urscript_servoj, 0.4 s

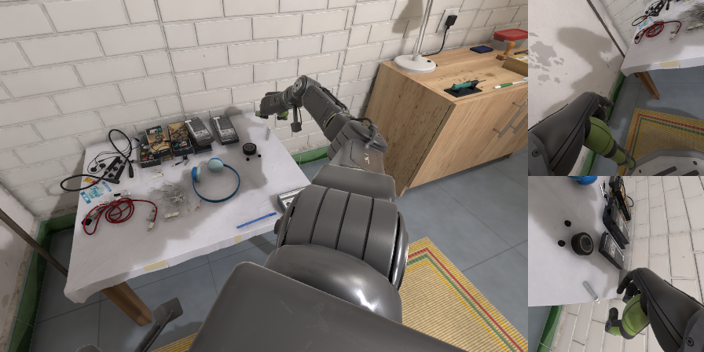R joints -6 69 26 45 91 -45 -92, 345 -831 76, 16 -58 -80, 96 26 0, 16, tips 17 25 106, 17 68 108, 6 44 74, -10 41 66, -21 39 59. L joints 8 -8 -61 127 -32 -115 42, 291 -46 72, 0 0 -100, -100 0 0, 72, tips 15 12 123, 15 -106 124, 6 -44 74, -10 -40 66, -21 -39 60. Torso joints 11. Camera 52 -77 585, 28 -65 -70, -92 -40 0
servoj([-0.1000, 1.1975, 0.4551, 0.7784, 1.5897, -0.7898, -1.6046]) # right
rq_move(211) # right
set_thumb([0.017, 0.025, 0.106]) # right
set_index([0.017, 0.068, 0.108]) # right
set_middle([0.006, 0.044, 0.074]) # right
set_ring([-0.010, 0.041, 0.066]) # right
set_little([-0.021, 0.039, 0.059]) # right
servoj([0.1384, -0.1347, -1.0566, 2.2224, -0.5589, -1.9991, 0.7270]) # left
rq_move(64) # left
set_thumb([0.015, 0.012, 0.123]) # left
set_index([0.015, -0.106, 0.124]) # left
set_middle([0.006, -0.044, 0.074]) # left
set_ring([-0.010, -0.040, 0.066]) # left
set_little([-0.021, -0.039, 0.060]) # left
set_torso([0.011])

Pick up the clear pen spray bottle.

servoj([0.0367, 1.1507, 0.3681, 0.6665, 1.6090, -0.7614, -1.7307]) # right
set_thumb([0.017, 0.025, 0.107]) # right
set_ring([-0.010, 0.041, 0.065]) # right
servoj([0.1393, -0.1361, -1.0557, 2.2232, -0.5587, -2.0017, 0.7254]) # left
set_middle([0.006, -0.044, 0.075]) # left
set_torso([0.010])
